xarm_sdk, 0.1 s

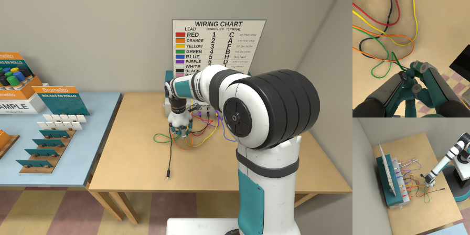R 511 161 953, -10 -11 -99, -92 40 5, 16, tips 0 25 105, 11 -6 148, 11 7 146, 4 -10 125, 23 10 79. Base. Head 0 45. Camera 23 188 1557, 71 0 -71, 0 -100 0
arm.set_servo_cartesian([510.7, 161.2, 953.2, 177.4, -8.0, -113.1])
arm.set_gripper_position(88)
arm.move_thumb(0.0, 24.9, 104.6)
arm.move_index(10.8, -6.1, 148.2)
arm.move_middle(10.6, 6.5, 146.1)
arm.move_ring(4.3, -10.2, 124.8)
arm.move_little(23.4, 9.6, 78.8)
base.move(0.0, 0.0, 0.0)
head.move(0.1, 45.0)

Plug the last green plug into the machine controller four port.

arm.set_servo_cartesian([515.2, 158.5, 947.9, 177.4, -8.3, -108.8])
arm.set_gripper_position(128)
arm.move_thumb(0.0, 27.9, 98.7)
arm.move_index(9.9, -2.5, 146.8)
arm.move_middle(10.6, 3.7, 144.9)
arm.move_ring(12.0, -16.9, 112.7)
arm.move_little(21.1, 6.9, 91.7)
